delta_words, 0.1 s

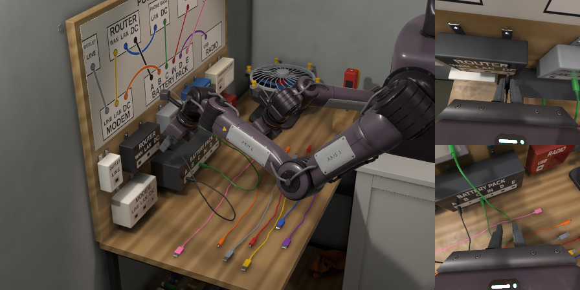R 97 939 1625, -42 82 38, 67 0 74, 21. L -155 885 1513, -52 82 25, 42 -1 91, 10. Base. Camera 1085, 0 50 86, 100 1 0

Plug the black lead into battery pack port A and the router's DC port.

R right 0 tipaway 0 L left 4 away 3 tipaway 0 close 10 B500500500
